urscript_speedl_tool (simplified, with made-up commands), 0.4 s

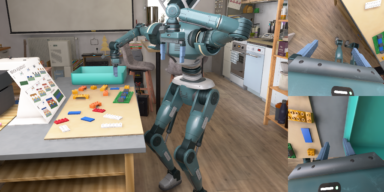R -217 401 1898, -1 100 0, -26 0 97, 44. L 126 185 1206, -1 100 0, -64 -1 77, 110. Base. Camera 487, 0 29 96, 100 2 0

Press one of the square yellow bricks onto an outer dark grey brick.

right: speedl(in_tool([0.000, 0.000, 0.000, 0.00, 0.00, 0.00]), a=5)
right: rq_move(153)
left: speedl(in_tool([0.000, 0.000, 0.000, 0.00, 0.00, 0.00]), a=5)
left: rq_move(0)
set_base([-0.010, -0.018, 0.019])
